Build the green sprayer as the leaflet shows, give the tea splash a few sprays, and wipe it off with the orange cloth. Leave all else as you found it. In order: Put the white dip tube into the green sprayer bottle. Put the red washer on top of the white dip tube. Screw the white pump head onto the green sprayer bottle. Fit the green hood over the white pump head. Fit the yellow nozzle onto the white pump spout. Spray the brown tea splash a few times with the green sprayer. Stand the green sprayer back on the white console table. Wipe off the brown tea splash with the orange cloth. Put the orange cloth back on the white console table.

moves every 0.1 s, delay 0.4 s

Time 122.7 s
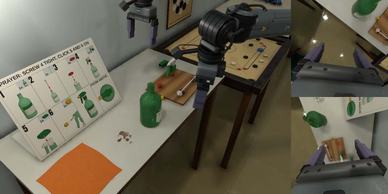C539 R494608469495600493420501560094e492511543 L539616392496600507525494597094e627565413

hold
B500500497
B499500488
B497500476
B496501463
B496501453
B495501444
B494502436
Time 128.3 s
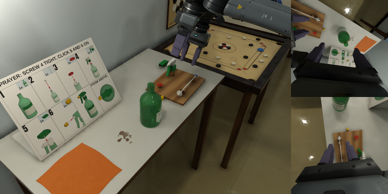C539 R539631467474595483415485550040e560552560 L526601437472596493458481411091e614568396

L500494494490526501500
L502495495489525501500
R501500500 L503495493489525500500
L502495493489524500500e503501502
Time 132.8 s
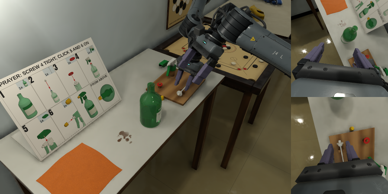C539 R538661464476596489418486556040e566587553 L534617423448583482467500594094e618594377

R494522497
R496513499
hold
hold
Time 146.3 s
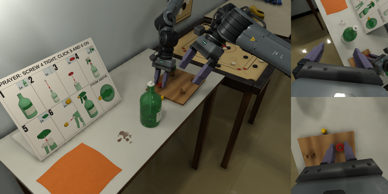C539 R515671482485596475415500552031e550572564 L535618423448583482467500594094e618594377

hold
R500496500
R500490501
R500485501
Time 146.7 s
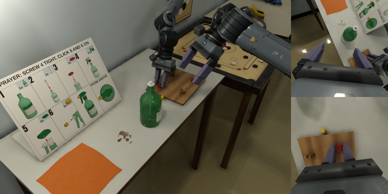C539 R515671482485596475415500552025e550572564 L535618423448583482467500594094e618594377

R500483500
R499478492
R499470479500501500500
R499465469
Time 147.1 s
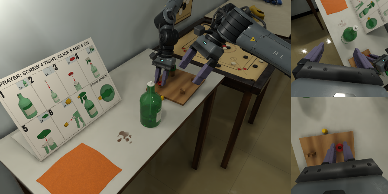C539 R515669482485596475415500552025e550571565 L535618423448583482467500594094e618594377

R498464466500501500500
R498465467501502500500e485505472
R497465466
R496467464500502499500
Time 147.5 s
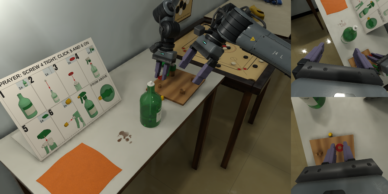C539 R515657476485596475415500553025e548570565 L535618423448583482467500594094e618594377

R494468463e476492462
R493469463500502500500e468480462
R491470462500502500500e464469461
R490473461500502500500e466464459
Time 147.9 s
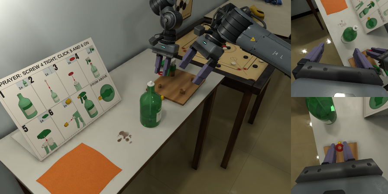C539 R514640459484596476417500555025e539571549 L535618423448583482467500594094e618594377

R488475460500502500500e471461457
R490482469500502500500e480469467
R495492486e492485484
hold
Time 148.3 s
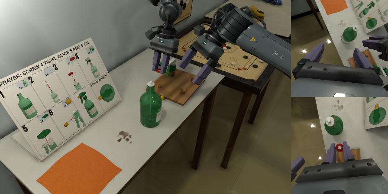C539 R510627442483596476418500558025e525559532 L535618423448583482467500594094e618594377

R501500501
R500500500500500500500
R496503495e498496494
R490508486e495490485
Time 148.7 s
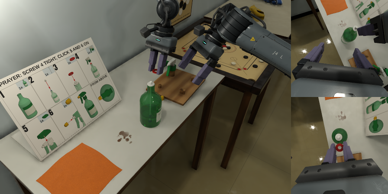C539 R507622434483596477419500559025e520551523 L535618423448583482467500594094e618594377

R488510483e497493482
R491511487
R496510493
R499505498
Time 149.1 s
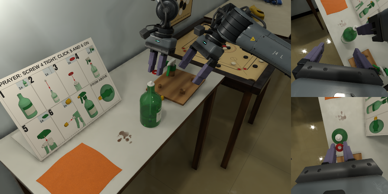C539 R505624431483596477420500559025e518549520 L535618423448583482467500594094e618594377

hold
hold
R499500500
R498501500
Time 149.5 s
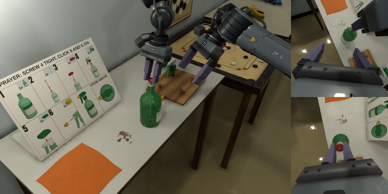C539 R503628428483596477419500559025e519549516 L535618423448583482467500594094e618594377

R499503500
R500504500
R500505500
R500505500
hold
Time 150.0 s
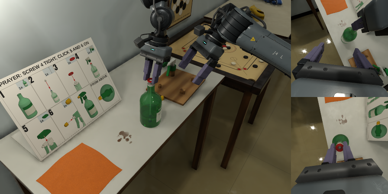C539 R502628428483596477420500559025e519549516 L535618423448583482467500594094e618594377

hold
hold
R500500500500500500519
hold
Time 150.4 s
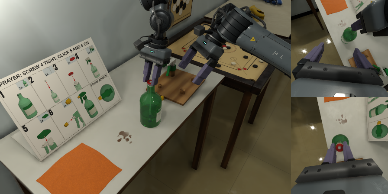C539 R502630428483596477419500559025e519550516 L535618423448583482467500594094e618594377

hold
hold
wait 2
R500491500 L495497501501505501500
R500475500 L487491502504515502500
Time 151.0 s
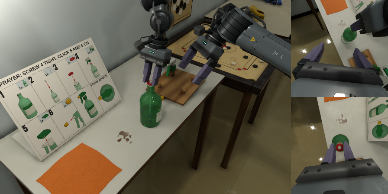C539 R502630428483596477419500559035e519550516 L535618423448583482467500594094e618594377

R502470508501500500500 L482489502506520502500e495491478
R507482524502500498500e493484519 L482492502506519503500e479478453
R511493536503499497500e491480527 L486496503505518504500
R511497537503499498500e492478526 L488500500504517504500e470444422
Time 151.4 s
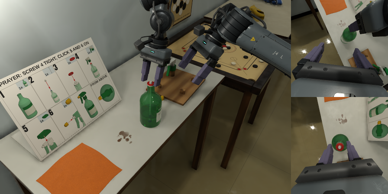C539 R503627428483596477419500559044e518548516 L533617423446583486472498596094e617593375

R511499533503500498500e494478523 L490504498505515504500e486448440
R512500533503500498500e497483522 L490505498505514505500e502464463
R514502540504499497500e501492528 L489510500505517507500
R516505546504499497500e505498534 L487517499505519510500
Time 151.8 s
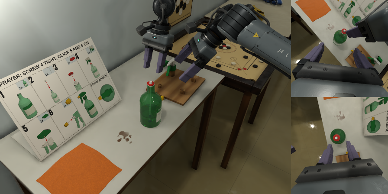C539 R505620437485597479419500559044e516542523 L526614424441581506498491600094e610584357

R518509549504500497500 L487523497506520512500
R518512548504500497500 L489528496506519514500
R517515547504499497500 L489534494505518515500
R517517547504499497500 L491540494505517516500
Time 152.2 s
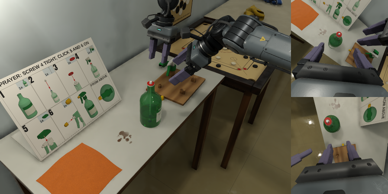C539 R511620455488598484419500558044e515535539 L521617424439574529527485595094e610567337

R517520546504500497500 L492542494505515516500
R517522544504500497500 L495543494504513516500
R517524543504499497500 L495543494504511515500
R517526542504499497500 L496542495504510514500
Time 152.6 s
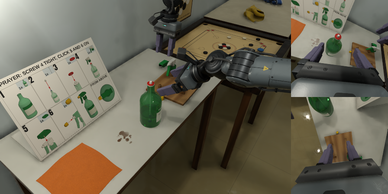C539 R518624474492599489418500558044e519536551 L516628422437560550552486584094e613566337

R517528541504500497500 L498527497502507509500
R516528539503500497500 L499510498
R510520525 L500502498500500500500
R504507510501499500500
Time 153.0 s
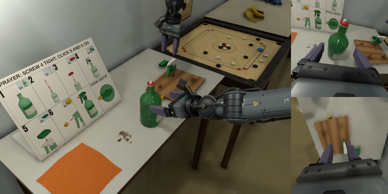C539 R526634493497600495418500557044e527539566 L513647419437541566571496570094e611573343

hold
L499499499
hold
hold
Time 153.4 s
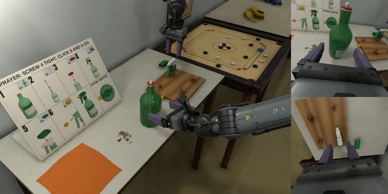C539 R532645510500600499418501557044e535541575 L513654419438534571575500566094e608577348

R499508499 L492507508
R500516499 L485513516
R500519501 L482512521
R500519500 L482511520500499500500
